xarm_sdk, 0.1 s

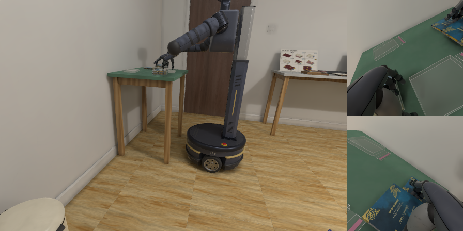R 623 -234 823, 5 26 -96, 95 29 13, 96, tips 18 -14 121, 24 128 112, 3 106 125, -12 102 123, -36 119 90. L 479 10 823, 6 -20 -98, -99 -16 -3, 44, tips 15 -6 124, 15 -88 126, 6 -44 74, -10 -40 66, -21 -39 60. Base. Camera -19 1538 956, 25 -91 -34, -96 -28 4
right.set_servo_cartesian([622.6, -234.2, 823.0, 172.4, -13.4, 108.9])
right.set_gripper_position(850)
right.move_thumb(17.8, -13.5, 121.4)
right.move_index(23.8, 127.9, 112.3)
right.move_middle(2.8, 106.1, 124.6)
right.move_ring(-12.0, 102.2, 123.1)
right.move_little(-35.8, 119.2, 90.3)
left.set_servo_cartesian([478.7, 10.0, 822.6, -178.5, -12.2, -81.3])
left.set_gripper_position(392)
left.move_thumb(14.8, -6.4, 124.2)
left.move_index(15.0, -87.6, 125.6)
left.move_middle(6.4, -43.8, 74.2)
left.move_ring(-9.7, -39.9, 66.1)
left.move_little(-21.2, -38.8, 59.7)
base.move(0.0, 0.0, 0.0)

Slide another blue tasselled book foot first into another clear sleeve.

right.set_servo_cartesian([580.2, -234.5, 820.0, 174.4, -13.9, 109.4])
right.move_thumb(15.3, -0.2, 124.2)
right.move_index(24.0, 129.5, 111.3)
right.move_middle(3.1, 101.9, 125.1)
right.move_ring(-10.6, 89.5, 125.0)
right.move_little(-36.5, 121.2, 87.2)
left.set_servo_cartesian([478.4, 10.2, 822.9, -178.5, -12.2, -81.3])
left.move_thumb(14.7, -6.3, 124.2)
left.move_index(15.1, -87.2, 125.2)
left.move_middle(6.4, -43.8, 74.3)
left.move_ring(-9.7, -39.8, 66.0)
left.move_little(-20.6, -38.9, 59.7)
base.move(0.1, 0.0, 0.0)
